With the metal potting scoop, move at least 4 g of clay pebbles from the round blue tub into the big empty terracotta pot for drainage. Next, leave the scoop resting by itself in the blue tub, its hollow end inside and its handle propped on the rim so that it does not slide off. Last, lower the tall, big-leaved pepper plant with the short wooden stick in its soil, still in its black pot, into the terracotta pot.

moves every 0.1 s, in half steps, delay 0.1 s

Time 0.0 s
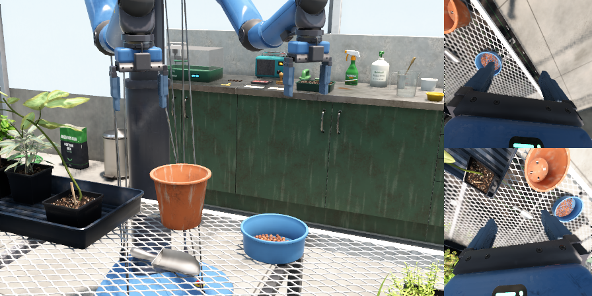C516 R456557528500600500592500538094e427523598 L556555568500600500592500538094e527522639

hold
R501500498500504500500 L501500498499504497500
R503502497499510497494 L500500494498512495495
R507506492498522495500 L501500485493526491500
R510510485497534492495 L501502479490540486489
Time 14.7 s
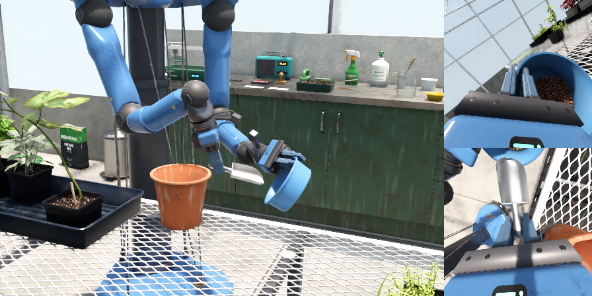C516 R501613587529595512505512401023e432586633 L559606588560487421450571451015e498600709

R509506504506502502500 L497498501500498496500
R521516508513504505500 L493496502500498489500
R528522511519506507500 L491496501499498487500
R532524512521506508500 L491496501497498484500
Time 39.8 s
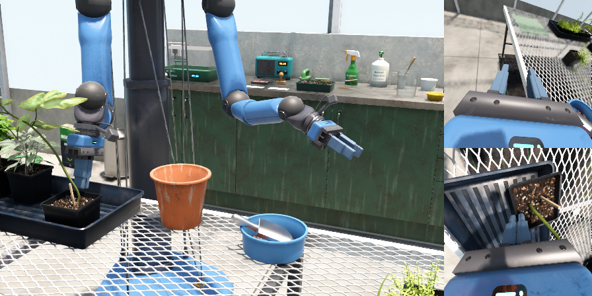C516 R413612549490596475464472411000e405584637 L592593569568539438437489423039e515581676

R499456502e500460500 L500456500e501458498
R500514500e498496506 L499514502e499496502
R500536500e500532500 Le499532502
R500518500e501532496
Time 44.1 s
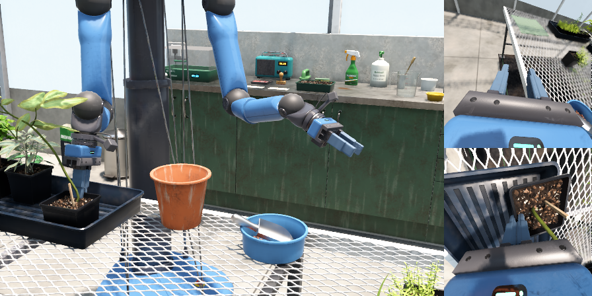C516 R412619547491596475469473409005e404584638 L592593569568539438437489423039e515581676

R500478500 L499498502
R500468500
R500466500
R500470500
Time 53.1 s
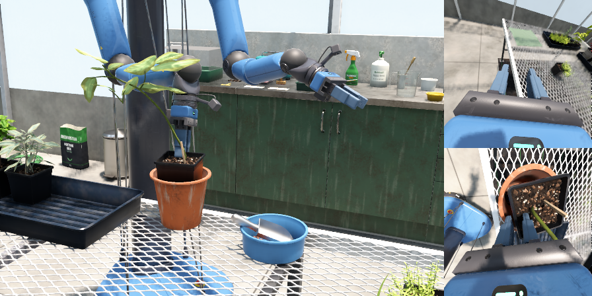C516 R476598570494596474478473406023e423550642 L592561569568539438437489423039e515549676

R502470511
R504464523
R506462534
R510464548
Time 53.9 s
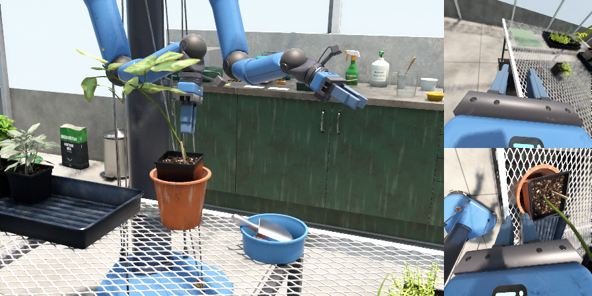C516 R480584588494596473479473406023e422552650 L592561569568539438437489423039e515549676

R514478570
R510484553
R507490533
R503494514
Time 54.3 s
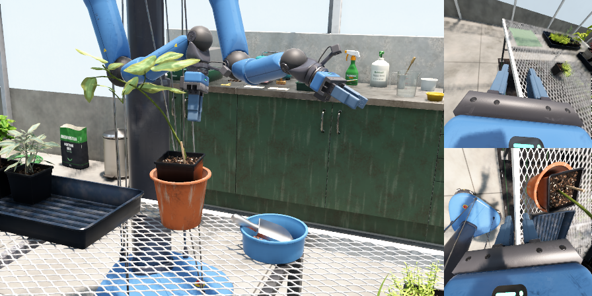C516 R483580601494596473479473406023e422553654 L592561569568539438437489423039e515549676

R500498504
hold
hold
hold
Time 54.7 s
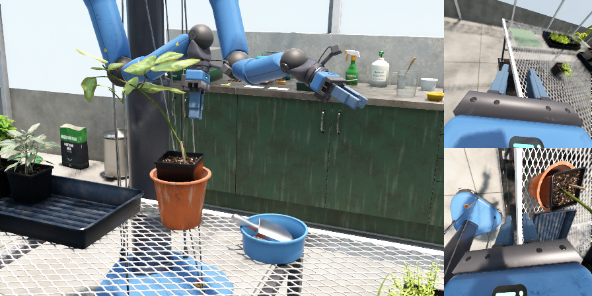C516 R483579602494596473479473406023e422553654 L592561569568539438437489423039e515549676

hold
hold
hold
hold
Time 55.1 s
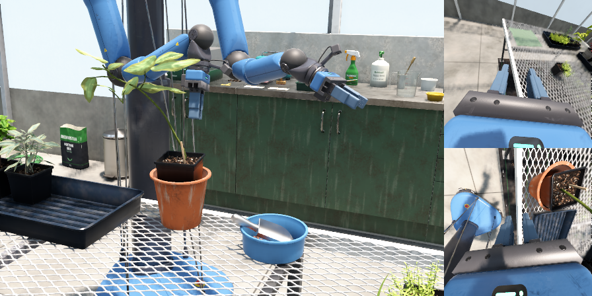C516 R483579602494596474479473406023e422553654 L592561569568539438437489423039e515549676

hold
hold
hold
hold
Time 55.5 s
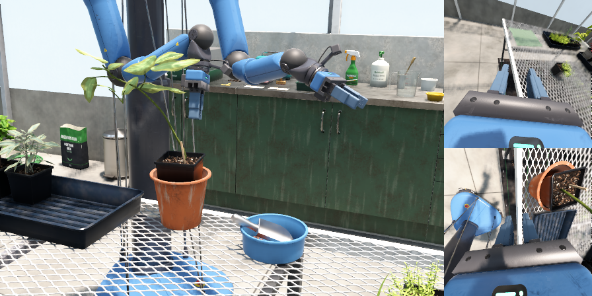C516 R483579602494596474479473406023e422553654 L592561569568539438437489423039e515549676

done
